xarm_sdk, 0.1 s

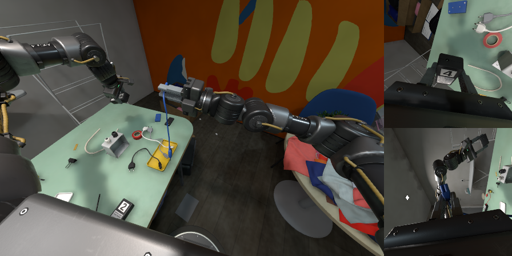R 457 195 406, 4 99 12, 11 11 -99, 14. L 623 538 229, 39 25 -89, -90 -8 -42, 50. Base. Head 14 46. Camera 128 20 613, 68 17 -72, 24 -97 0
right.set_servo_cartesian([457.4, 194.7, 405.6, -83.1, -6.1, -3.2])
right.set_gripper_position(112)
left.set_servo_cartesian([622.8, 537.7, 228.7, -154.8, 11.1, -79.8])
left.set_gripper_position(384)
base.move(0.0, 0.0, 0.0)
head.move(14.0, 45.9)

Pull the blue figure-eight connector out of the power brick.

right.set_servo_cartesian([457.9, 194.2, 405.3, -83.0, -6.2, -3.3])
right.set_gripper_position(51)
left.set_servo_cartesian([625.0, 561.2, 190.5, -157.6, 18.9, -80.9])
left.set_gripper_position(308)
head.move(13.9, 45.9)
